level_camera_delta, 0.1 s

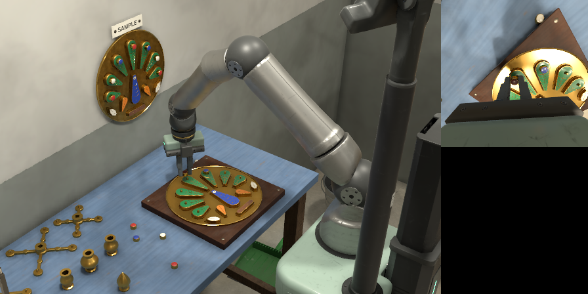R -104 1058 1469, 0 100 0, 97 0 26, 17. Camera 1124, 0 55 83, 100 0 0

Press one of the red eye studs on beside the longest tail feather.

R507505501500500500483
